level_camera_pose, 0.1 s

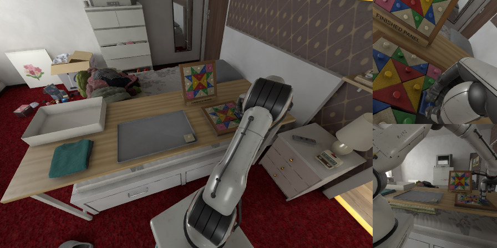R 382 664 754, 0 100 2, -13 -2 99, 6, tips 21 53 177, 34 80 178, 8 80 178, -14 59 86, -30 57 78. Base. Camera 728, 0 72 69, 100 0 0
R596666438500600502487498599006t500500500i500500500m500500500r500500500l500500500 B500500500

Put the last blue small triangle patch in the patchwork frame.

R596669438501600501486499599000t500503499i499498499m500498499l500501499
